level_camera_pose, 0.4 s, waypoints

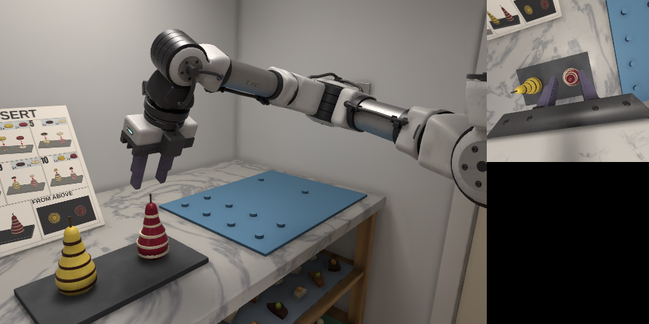R -163 185 583, -32 90 29, 69 0 73, 39. Base. Camera 352, 0 25 97, 100 -2 0
R459546396468590529569500573039 B500500500

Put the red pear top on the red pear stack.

R467530389468590530569500573073
